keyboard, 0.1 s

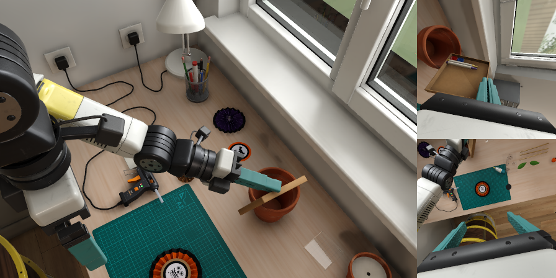R -176 451 200, 0 100 0, 50 0 -87, 110. L 136 660 372, 93 34 -13, 31 -92 -22, 2. Camera 923, 0 80 60, 100 0 0

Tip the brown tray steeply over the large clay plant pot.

L> d2 r2 w9 k5 q2 x2
